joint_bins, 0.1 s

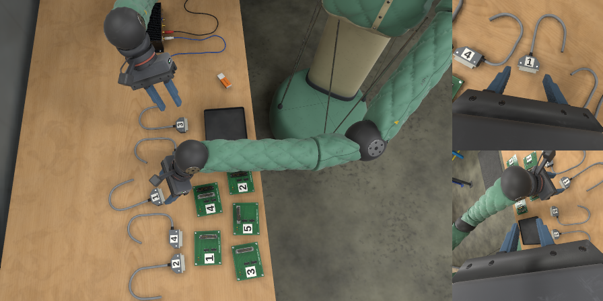R joints 47 52 -25 108 -91 94 13, 763 -334 309, 19 52 -83, 52 -78 -36, 36. L joints 57 -5 -57 66 -144 74 16, 921 -297 60, 38 -32 -87, -64 -77 0, 67. Torso joints 711. Camera 1081 9 1099, -32 -18 -93, -48 88 -1

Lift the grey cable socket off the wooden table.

128 128 128 128 128 128 128 85 128 128 128 127 128 128 128 155 128
